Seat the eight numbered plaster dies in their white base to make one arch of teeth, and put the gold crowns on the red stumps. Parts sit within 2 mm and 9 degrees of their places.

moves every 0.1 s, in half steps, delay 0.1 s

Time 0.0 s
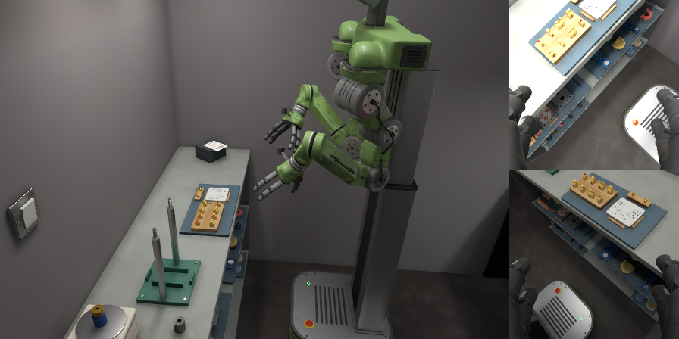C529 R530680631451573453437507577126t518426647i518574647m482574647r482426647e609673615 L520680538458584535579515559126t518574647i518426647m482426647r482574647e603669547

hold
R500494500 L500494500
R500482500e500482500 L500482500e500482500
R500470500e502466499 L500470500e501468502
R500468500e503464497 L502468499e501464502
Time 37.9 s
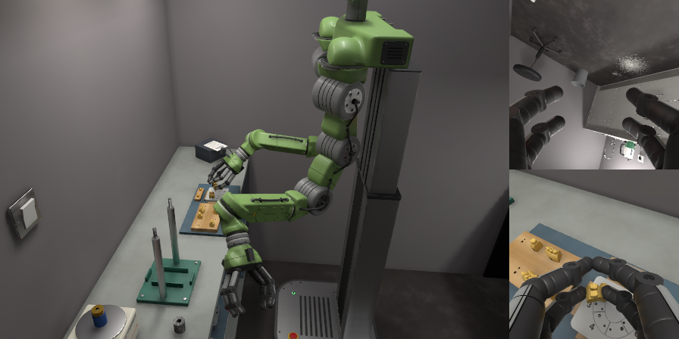C529 R461710599428562469461501592000t518493646i518505646m482514647r482484647e583670616 L501691419523564427583526550066t518541647i518459647m482459647r482541647e548668508

R507520508t500502498
R503526503500504500500
R501524502
R503520500t500503499
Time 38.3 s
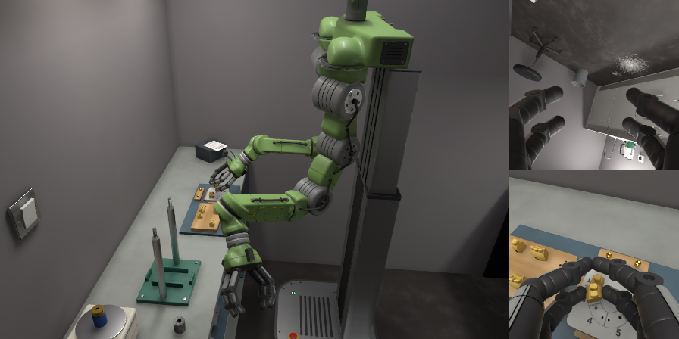C529 R461714600425562478472500596000t518492646i518505646m482514647r482484647e586670616 L501691419523564427583526550066t518541647i518459647m482459647r482541647e548668508

R503514500
R503510500
Ri500497499
hold
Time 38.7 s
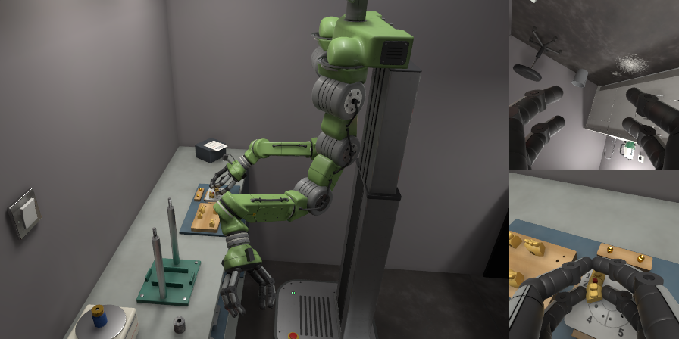C529 R462717600425562478472500596000t518492646i518505646m482514647r482484647e585670616 L501691419523564427583526550066t518541647i518459647m482459647r482541647e548668508

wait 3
R500500500500502500500
R497500500
R497502500
Rt500502499
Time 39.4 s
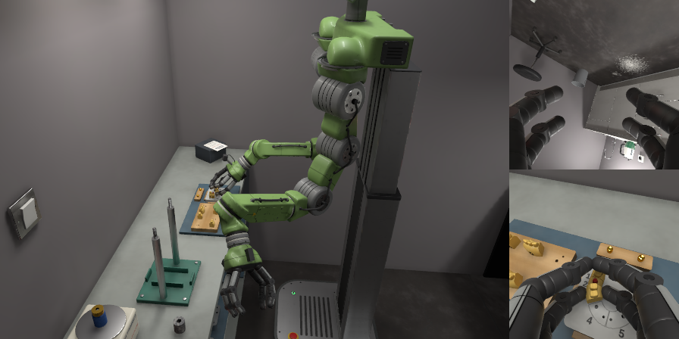C529 R461717600425562479473500596000t518492646i518505646m482514647r482484647e585670617 L501691419523564427583526550066t518541647i518459647m482459647r482541647e548668508

R501504502500502500500
R503506500
R503506500
R501504502
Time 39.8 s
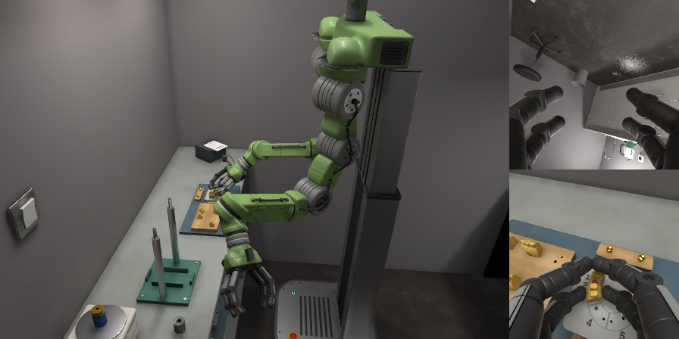C529 R461718600425562479474500596000t518492646i518505646m482514647r482484647e585671617 L501691419523564427583526550066t518541647i518459647m482459647r482541647e548668508

R501502502
hold
hold
R504504502t500503499
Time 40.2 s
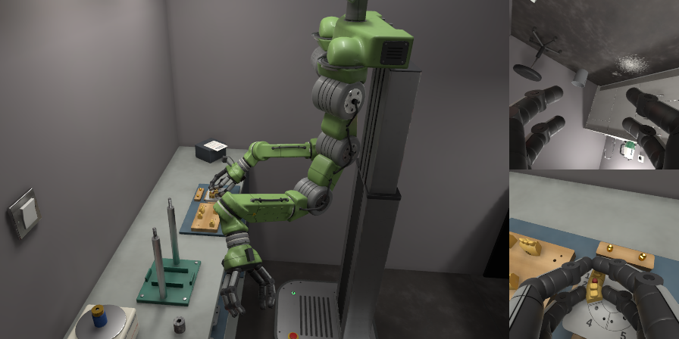C529 R461719600425562480474500597000t518492646i518505646m482514647r482484647e585671617 L501691419523564427583526550066t518541647i518459647m482459647r482541647e548668508

R503508503
R501508502
R500504500t500502499m500493497
R503502500t500498500i500501499m500496498r500504498
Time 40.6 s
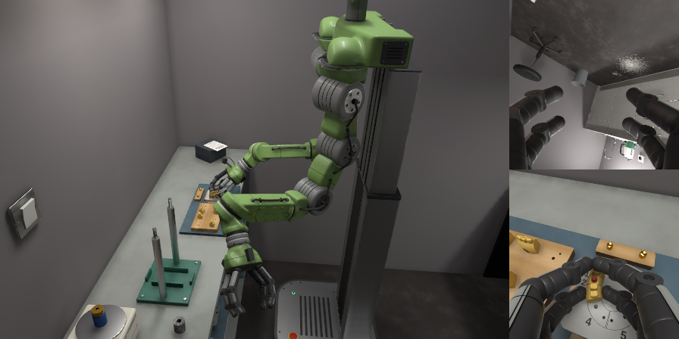C529 R461721600425562479474500597000t518492646i518505646m482514647r482484647e584671617 L501691419523564427583526550066t518541647i518459647m482459647r482541647e548668508

Rt500491501i500510501m500501499r500500499
Rt500487501i500516501m500505500r500497500
Rm500505499r500496500
Rt500495500
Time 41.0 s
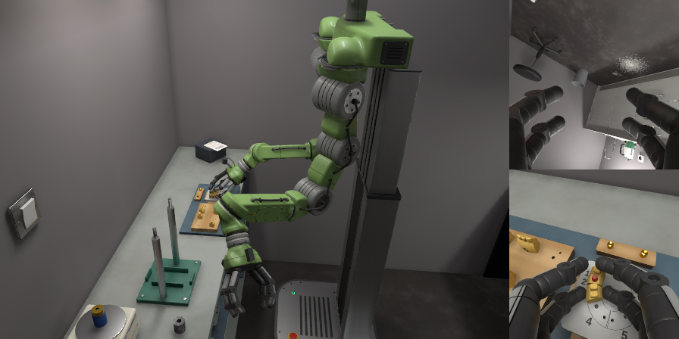C529 R461721600425562480474500597012t518484647i518512647m482516647r482483647e585671617 L501691419523564427583526550066t518541647i518459647m482459647r482541647e548668508

Ri500503500m500502500
hold
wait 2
R501492502t500501500i500499500
R501484502
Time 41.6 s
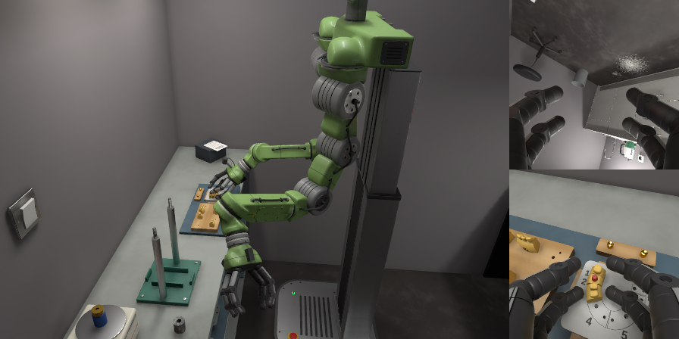C529 R461721600425562480474500597025t518479647i518520647m482520647r482480647e585671617 L501691419523564427583526550066t518541647i518459647m482459647r482541647e548668508

R501474502
R503466500500498500500
R502464493498492501500
R501466486498482501500
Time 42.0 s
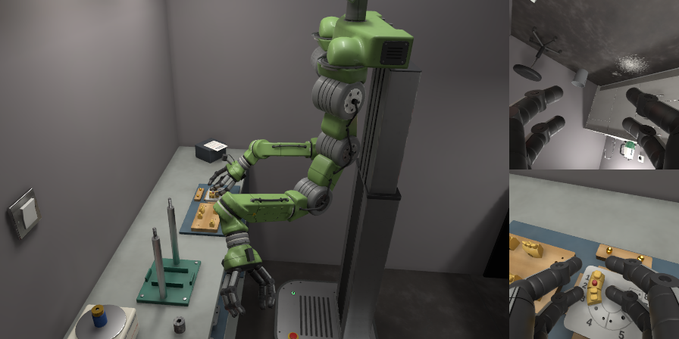C529 R461716600425562479473500596023t518480647i518520647m482520647r482480647e585670617 L501691419523564427583526550066t518541647i518459647m482459647r482541647e548668508

R503476476498470501500
R504484468500458503500
R505492456500446503500
R504496449497438503500
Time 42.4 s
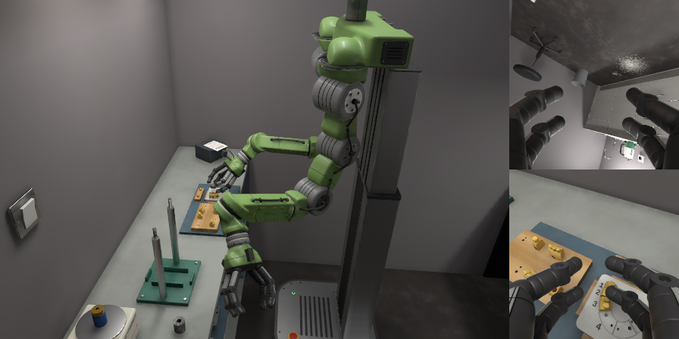C529 R462711595430561464455500589023t518480647i518520647m482520647r482480647e583670616 L501691419523564427583526550066t518541647i518459647m482459647r482541647e548668508

R503496448497432503500
R504498446497432503500
R504500446496432501500
R505502448497434500500
